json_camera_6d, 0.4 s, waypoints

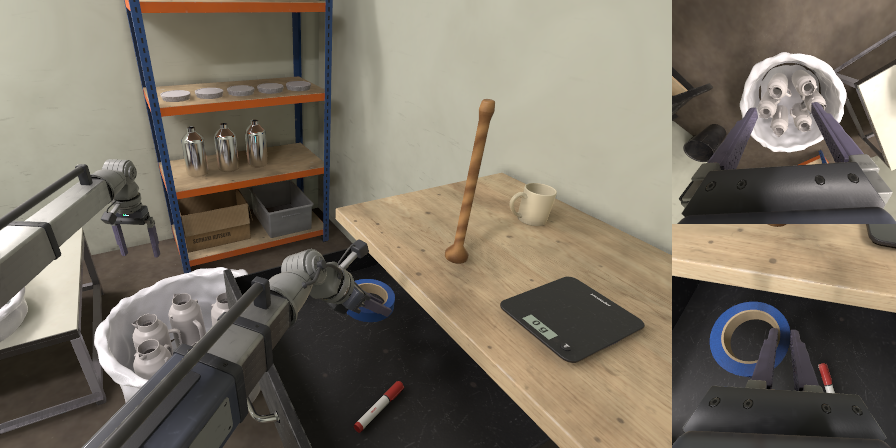R 94 172 859, 62 40 68, 52 44 -73, 18. L -543 77 1146, -2 86 51, -100 -4 3, 80. Camera 1461, 2 -86 -51
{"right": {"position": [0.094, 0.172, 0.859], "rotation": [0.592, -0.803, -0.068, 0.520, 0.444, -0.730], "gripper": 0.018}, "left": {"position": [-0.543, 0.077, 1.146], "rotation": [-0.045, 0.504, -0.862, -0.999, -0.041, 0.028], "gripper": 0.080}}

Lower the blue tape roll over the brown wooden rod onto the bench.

{"right": {"position": [0.093, 0.166, 0.855], "rotation": [0.598, -0.799, -0.061, 0.520, 0.444, -0.730], "gripper": 0.000}, "left": {"position": [-0.542, 0.069, 1.142], "rotation": [-0.045, 0.504, -0.863, -0.999, -0.041, 0.028], "gripper": 0.080}}
